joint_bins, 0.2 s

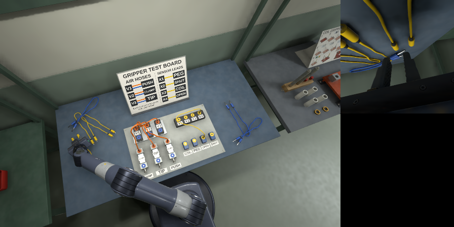R joints -48 63 52 -49 27 -117, 625 508 54, 71 27 -65, -36 93 -1, 25. Torso joints 438. Base. Camera 211 95 1086, 35 -16 -92, -34 -94 3

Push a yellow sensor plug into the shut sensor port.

130 134 122 128 126 127 57 128 128 128 128
